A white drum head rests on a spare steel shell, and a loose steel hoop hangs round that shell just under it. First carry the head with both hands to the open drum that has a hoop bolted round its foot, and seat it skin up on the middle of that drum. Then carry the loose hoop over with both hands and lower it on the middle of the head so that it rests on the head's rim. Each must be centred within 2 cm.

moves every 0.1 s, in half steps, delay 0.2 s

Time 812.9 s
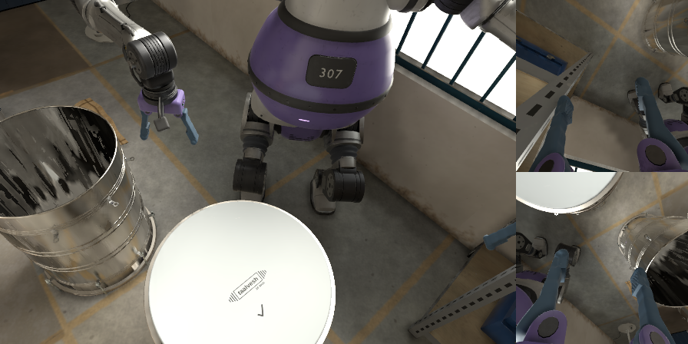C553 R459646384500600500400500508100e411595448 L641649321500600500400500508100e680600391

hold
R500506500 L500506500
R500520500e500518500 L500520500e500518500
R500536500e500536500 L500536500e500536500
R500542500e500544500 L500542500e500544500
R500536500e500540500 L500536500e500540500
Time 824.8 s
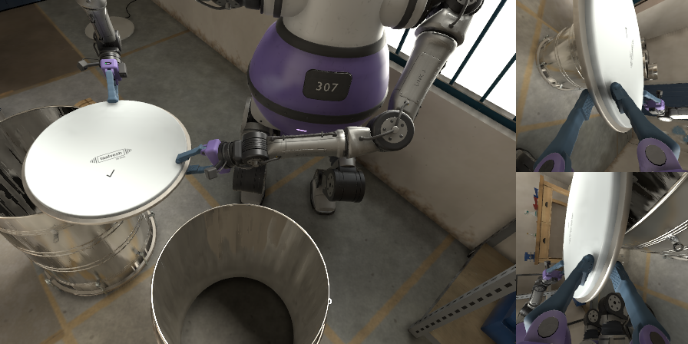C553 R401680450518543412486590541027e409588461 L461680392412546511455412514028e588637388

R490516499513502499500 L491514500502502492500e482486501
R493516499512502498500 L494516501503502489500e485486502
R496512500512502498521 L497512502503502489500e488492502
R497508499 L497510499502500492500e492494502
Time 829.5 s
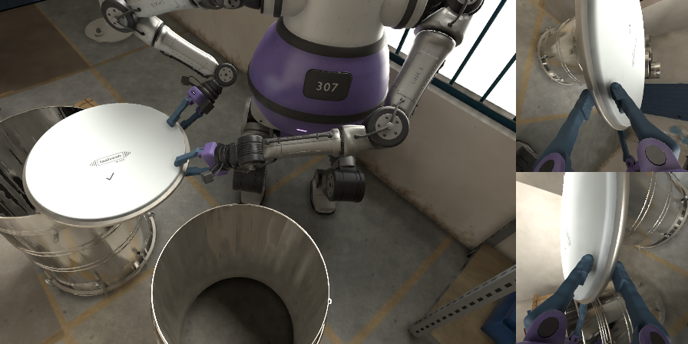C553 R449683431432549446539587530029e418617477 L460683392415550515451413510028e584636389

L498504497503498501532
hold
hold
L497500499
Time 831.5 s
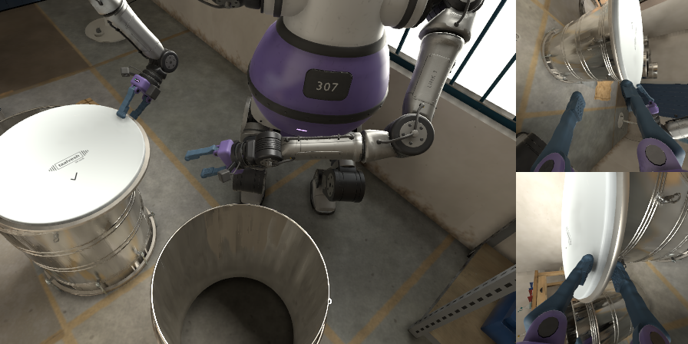C553 R409683439452548427527588540029e408584457 L470677390414550514451413508060e596635382

R420500533506478499500
R423502530506480499500 L500500500
R427502525506482499500
R434502521506484499500
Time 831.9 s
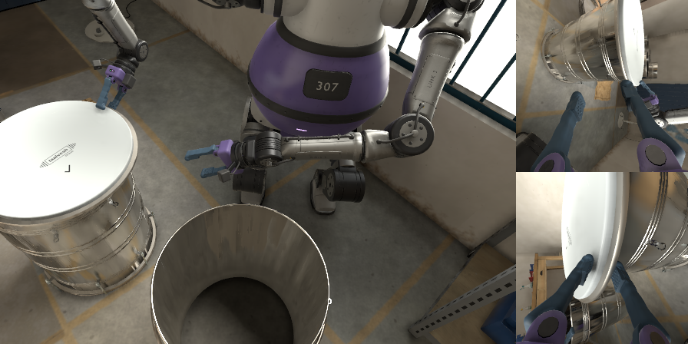C553 R391683447467548419519588544029e408583457 L470677390414550514451413508060e596635382

R442502514504486500500
R451502511504488500500
R458502507506492499500
R468502504506494499500
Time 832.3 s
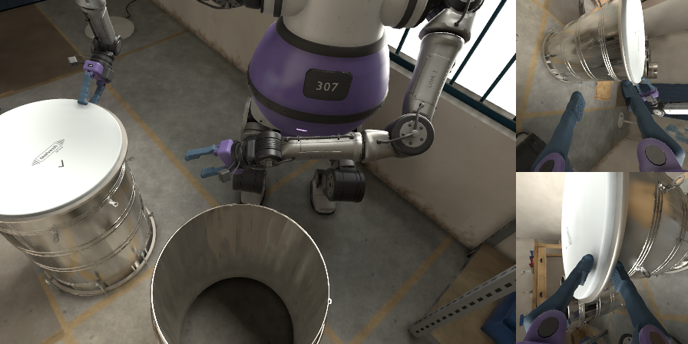C553 R377683451479548415512588546029e409587461 L470677390414550514451413508060e596635382

R477502504504496500500
R488500502
R496500500504500500500
hold
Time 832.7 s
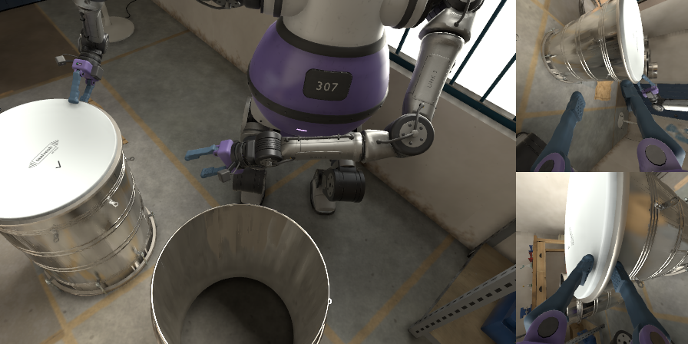C553 R371683452483548414510587547028e409590464 L470677390414550514451413508060e596635382

hold
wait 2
L501498502
R499500498
hold
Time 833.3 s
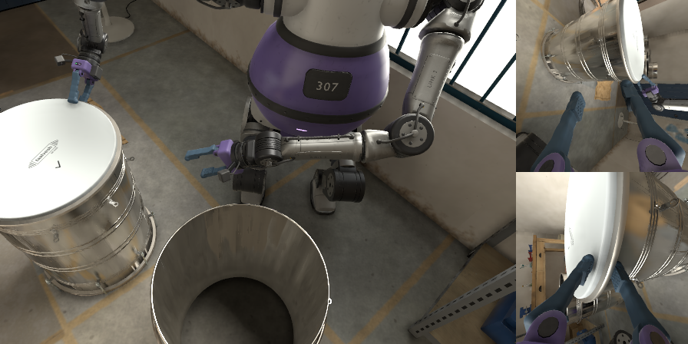C553 R370683451483549414510587548028e409590464 L470677390414550514451413508060e596635382

hold
R500500500
R504500500
R505502502504498500500
R504508503
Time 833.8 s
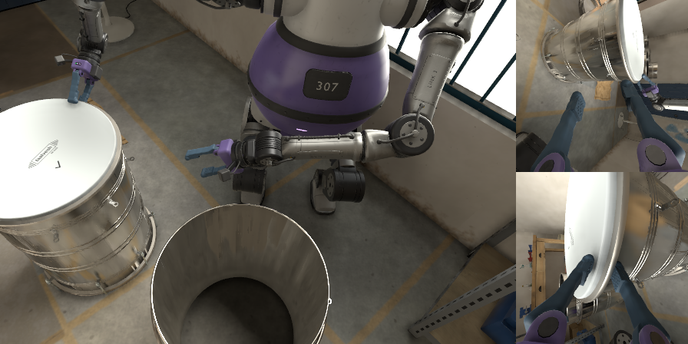C553 R371683451483549414510587548028e409590463 L470677390414550514451413508060e596635382

R504512503
R502512503504498500500
R502512503
R502514503
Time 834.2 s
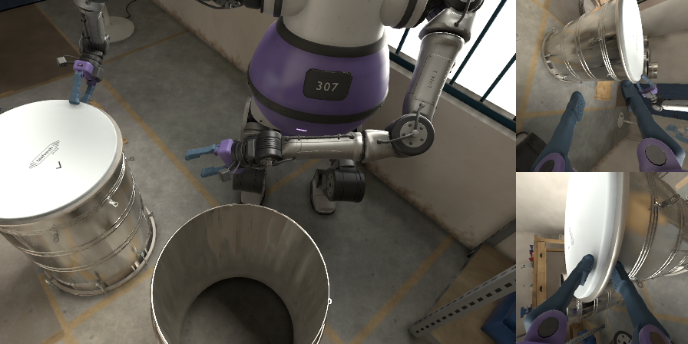C553 R371684451483548414510588547028e409591464 L470677390414550514451413508060e596635382

R499514503
R499512503
R501512502
R500512500
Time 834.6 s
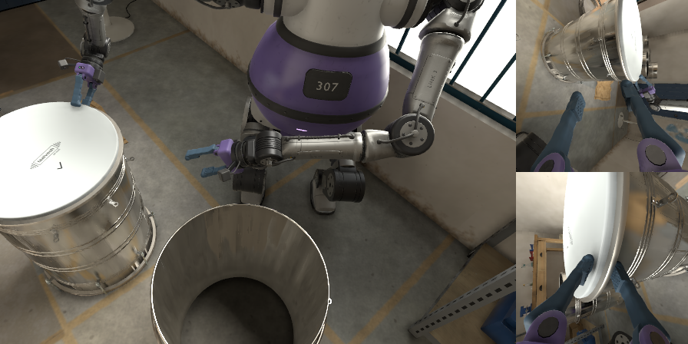C553 R371687452484547413509588546028e410593466 L470677390414550514451413508060e596635382

R500508500
L500500500
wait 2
R500502500500500500500
hold
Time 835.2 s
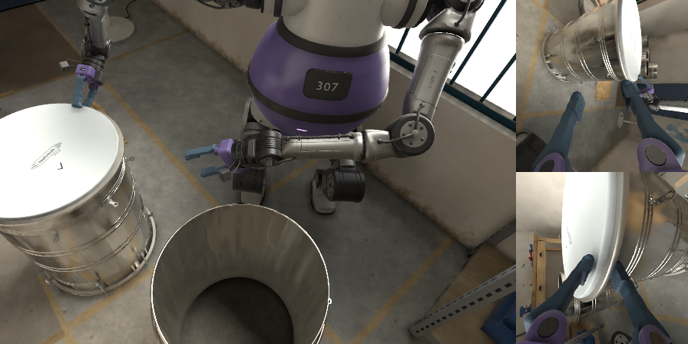C553 R371688452484547414510588546028e410595467 L470677390414549514451413508060e596635382

hold
hold
R500500500500500500500
hold
hold
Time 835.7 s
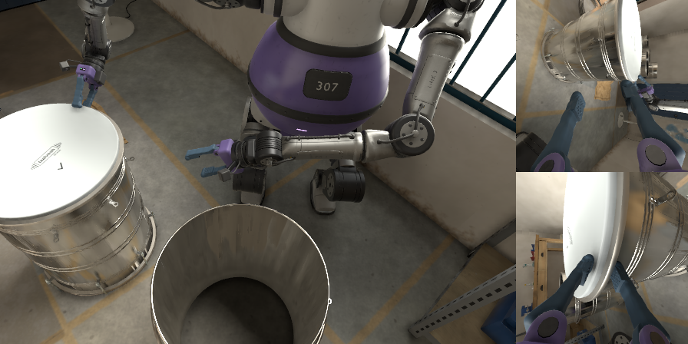C553 R371688452483546413510589545028e410595468 L470677390414549514451413508060e596635382

hold
R500500500503500501523 L500500500500500500490
hold
hold
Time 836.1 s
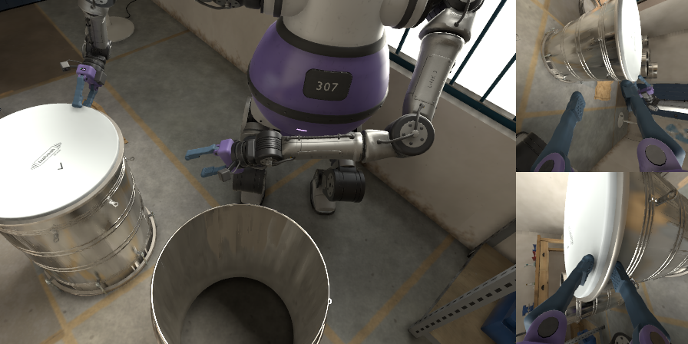C553 R372688452483545412509589544027e410596468 L470677390414550514451413508060e596635382

hold
R500500500502500499500
hold
R501500502502500499500
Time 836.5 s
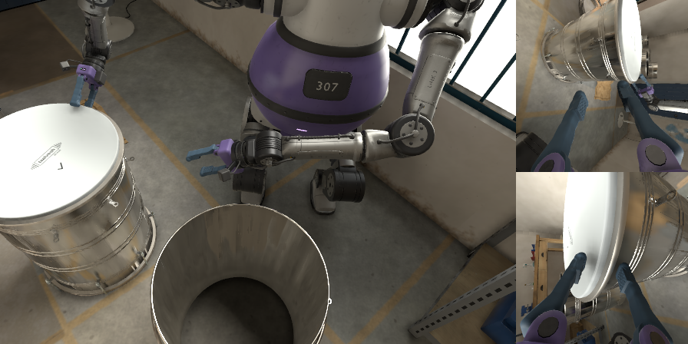C553 R372688452483546413509589545051e410595468 L470677390414550514451413508050e596635382

R502494512509498500500 L504498500
R507484526 L510494497
R519466530503498501500 L517484490
R534452529500496500500 L528476484500498500500
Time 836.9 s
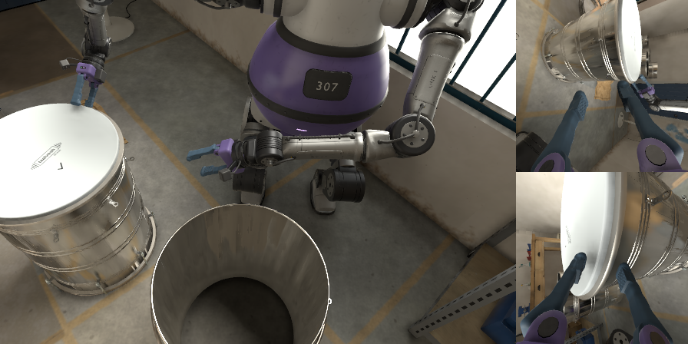C553 R372687454484549415509587549051e410594467 L471677390414550515451413508050e596635382

R552444503497494502500 L543470474501496502500
R568448474494492501500 L553466464500496504500
R574462452493492499500 L562474456501496506500
R578476438493492499500 L569484452501494506500e575486479
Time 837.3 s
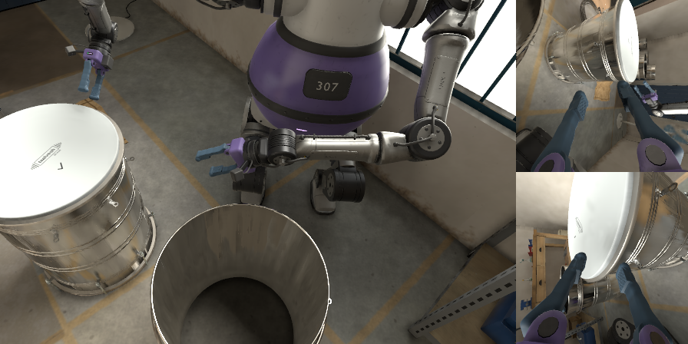C553 R381676457486549414507587548051e409587461 L478671385413549513452413507050e604634379

R579486433491492500500e502470478 L571490451501494506500
R578492431491492500497 L571492451501494506497
R579496428491492500500 L571494451501494506500
R579500428491494500494 L572498448501494506497
